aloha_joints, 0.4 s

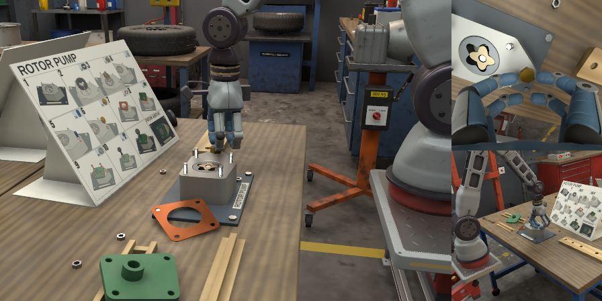R joints 7 18 127 0 34 62, 719 -54 75, 1 0 -100, 35 -94 1, 27, tips 18 -21 130, 18 22 131, -18 14 127, -18 -14 127. Torso joints 344. Base. Camera 554 849 405, 16 -92 -34, -98 -18 1
[0.127, 0.320, 2.225, -0.006, 0.586, 1.087, 0.21, 0.018, -0.021, 0.130, 0.018, 0.022, 0.131, -0.018, 0.014, 0.127, -0.018, -0.014, 0.127, 0.344, 0.000, 0.000, 0.000]

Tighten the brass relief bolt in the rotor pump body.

[0.151, 0.342, 2.184, 0.001, 0.606, 0.062, 0.19, 0.018, -0.020, 0.130, 0.018, 0.021, 0.130, -0.018, 0.020, 0.130, -0.018, -0.020, 0.130, 0.344, 0.000, 0.000, 0.000]
